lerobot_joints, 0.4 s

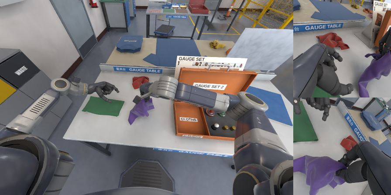R joints 21 74 -83 108 45 -75 51, 449 46 153, 6 4 -100, 82 56 7, 0, tips 14 37 125, 25 48 125, 6 50 126, -10 43 56, -22 42 51. L joints 82 66 -88 92 117 -59 -2, 458 229 149, -20 -74 -65, -97 26 0, 42, tips 15 -8 124, 15 -86 125, 7 -44 74, -10 -40 66, -21 -39 59. Torso joints 553. Base. Head 5 52. Camera 108 8 607, 61 5 -79, 9 -100 0
{"right_j1.pos": 21.4, "right_j2.pos": 73.6, "right_j3.pos": -82.7, "right_j4.pos": 108.3, "right_j5.pos": 45.0, "right_j6.pos": -74.8, "right_j7.pos": 50.8, "right_grip.pos": 0, "right_thumb_x.pos": 13.6, "right_thumb_y.pos": 36.6, "right_thumb_z.pos": 125.5, "right_index_x.pos": 24.8, "right_index_y.pos": 48.1, "right_index_z.pos": 125.0, "right_middle_x.pos": 6.4, "right_middle_y.pos": 49.7, "right_middle_z.pos": 126.0, "right_ring_x.pos": -9.8, "right_ring_y.pos": 42.5, "right_ring_z.pos": 55.8, "right_little_x.pos": -22.0, "right_little_y.pos": 41.8, "right_little_z.pos": 50.9, "left_j1.pos": 82.3, "left_j2.pos": 66.2, "left_j3.pos": -88.2, "left_j4.pos": 92.3, "left_j5.pos": 117.3, "left_j6.pos": -59.3, "left_j7.pos": -2.3, "left_grip.pos": 43, "left_thumb_x.pos": 14.8, "left_thumb_y.pos": -7.8, "left_thumb_z.pos": 124.3, "left_index_x.pos": 14.9, "left_index_y.pos": -85.6, "left_index_z.pos": 125.5, "left_middle_x.pos": 6.5, "left_middle_y.pos": -43.6, "left_middle_z.pos": 74.3, "left_ring_x.pos": -9.8, "left_ring_y.pos": -40.2, "left_ring_z.pos": 65.8, "left_little_x.pos": -21.5, "left_little_y.pos": -39.0, "left_little_z.pos": 59.3, "t1.pos": 552.7, "forward.pos": 0.0, "left.pos": 0.0, "turn_left.pos": 0.0, "pan.pos": 5.0, "tilt.pos": 52.0}

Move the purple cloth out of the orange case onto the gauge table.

{"right_j1.pos": 25.3, "right_j2.pos": 71.0, "right_j3.pos": -85.0, "right_j4.pos": 105.5, "right_j5.pos": 44.8, "right_j6.pos": -70.8, "right_j7.pos": 45.9, "right_grip.pos": 0, "right_thumb_x.pos": 19.8, "right_thumb_y.pos": 77.8, "right_thumb_z.pos": 104.4, "right_index_x.pos": 17.0, "right_index_y.pos": 29.8, "right_index_z.pos": 116.3, "right_middle_x.pos": 3.9, "right_middle_y.pos": 31.4, "right_middle_z.pos": 114.7, "right_ring_x.pos": -9.9, "right_ring_y.pos": 42.7, "right_ring_z.pos": 55.6, "right_little_x.pos": -21.7, "right_little_y.pos": 41.8, "right_little_z.pos": 50.9, "left_j1.pos": 82.3, "left_j2.pos": 66.2, "left_j3.pos": -88.2, "left_j4.pos": 92.3, "left_j5.pos": 117.3, "left_j6.pos": -59.3, "left_j7.pos": -2.3, "left_grip.pos": 43, "left_thumb_x.pos": 14.8, "left_thumb_y.pos": -7.8, "left_thumb_z.pos": 124.4, "left_index_x.pos": 14.9, "left_index_y.pos": -85.5, "left_index_z.pos": 125.5, "left_middle_x.pos": 6.5, "left_middle_y.pos": -43.5, "left_middle_z.pos": 74.3, "left_ring_x.pos": -9.8, "left_ring_y.pos": -40.1, "left_ring_z.pos": 65.8, "left_little_x.pos": -21.3, "left_little_y.pos": -39.0, "left_little_z.pos": 59.3, "t1.pos": 552.7, "forward.pos": -0.1, "left.pos": 0.1, "turn_left.pos": 0.0, "pan.pos": 5.0, "tilt.pos": 52.0}
